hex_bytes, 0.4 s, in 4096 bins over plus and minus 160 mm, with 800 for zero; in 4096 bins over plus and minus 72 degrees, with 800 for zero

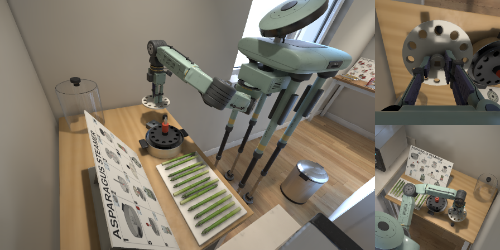R -113 431 805, -1 100 1, 61 1 -79, 28. Base. Camera 1423, 7 59 81, 99 -12 0

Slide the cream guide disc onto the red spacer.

695CE85748017FA865D6D800800800
